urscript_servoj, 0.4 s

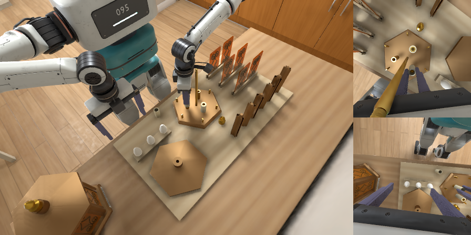R joints 126 51 -120 123 -72 78 -116, 370 -213 212, 0 0 -100, 0 100 0, 128. L joints 94 24 -105 111 89 -76 -50, 377 58 99, 0 0 -100, 68 -73 0, 24. Torso joints 369. Base. Camera 763 -265 781, -43 29 -85, 66 75 -8
servoj([2.1964, 0.8851, -2.0940, 2.1454, -1.2537, 1.3569, -2.0179]) # right
rq_move(0) # right
servoj([1.6483, 0.4151, -1.8396, 1.9407, 1.5493, -1.3197, -0.8715]) # left
rq_move(208) # left
set_torso([0.369])
set_base([0.000, 0.000, 0.0000])

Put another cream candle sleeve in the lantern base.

servoj([1.6282, 0.4102, -1.8527, 1.9321, 1.5266, -1.3067, -0.8701]) # left
rq_move(228) # left
set_base([0.000, 0.000, 0.0001])
